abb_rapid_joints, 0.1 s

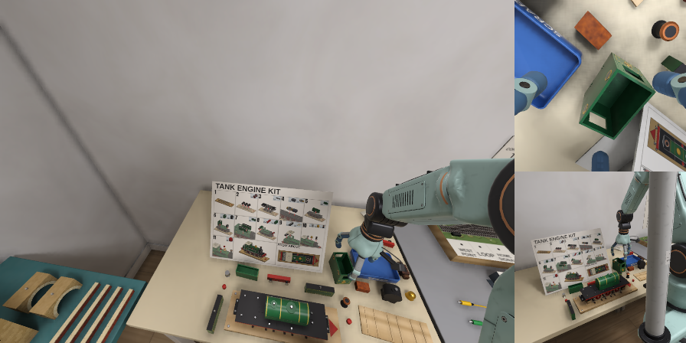R joints 6 19 117 2 36 -107, 404 -42 105, 0 0 -100, -18 98 0, 101, tips 0 -59 147, 50 29 147, -51 29 147. Torso joints 256. Base. Camera 59 223 716, 77 12 -63, 16 -99 0
MoveAbsJ [5.7,18.5,117.2,1.7,35.8,-107.4], vmax, fine, tool0;
g_MoveTo 101.0;
Set_thumb [0.0,-58.8,147.0];
Set_index [50.5,28.8,146.8];
Set_middle [-50.6,29.4,146.8];
Set_torso [256.2];
Set_base [0.0,0.0,0.0];

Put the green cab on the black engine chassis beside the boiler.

MoveAbsJ [6.1,19.4,117.3,1.3,34.2,-105.9], vmax, fine, tool0;
g_MoveTo 102.6;
Set_thumb [0.0,-58.7,147.1];
Set_index [51.3,29.1,146.8];
Set_middle [-51.4,30.0,146.7];
